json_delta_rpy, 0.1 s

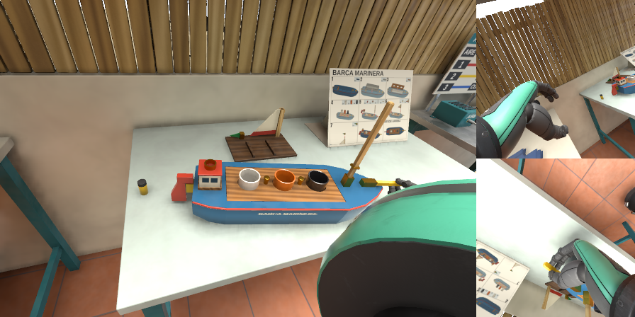R 159 -704 88, 89 -46 -4, -2 4 -100, 6, tips 15 37 124, 23 57 125, 6 58 125, -10 43 56, -22 42 51. L 367 410 344, 31 -59 -74, -65 43 -62, 61, tips 15 -9 124, 23 -84 125, 7 -84 125, -10 -40 66, -21 -39 59. Base. Head -40 32. Camera 137 -58 479, 56 -55 -62, -64 -77 10

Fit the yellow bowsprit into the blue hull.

{"right": {"position": {"x": 2.6, "y": 3.8, "z": 0.9}, "grip": 0.00}}
